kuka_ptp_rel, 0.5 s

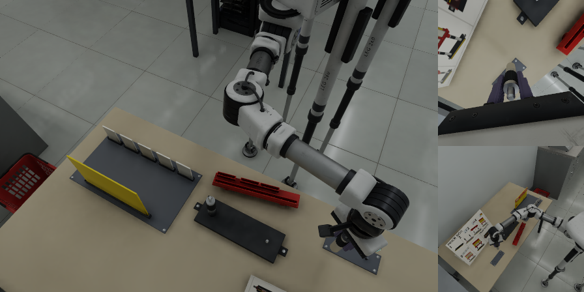R joints -23 99 -90 74 -81 92 -68, 543 533 131, 0 0 -100, -26 -97 0, 26. Torso joints 557. Base. Camera 882 501 869, -33 -43 -84, -76 64 -3

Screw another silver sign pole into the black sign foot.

PTP_REL {A1 16.53, A2 -1.51, A3 2.49, A4 8.75, A5 -1.28, A6 0.88, A7 -48.08}
GRIP(14.0)
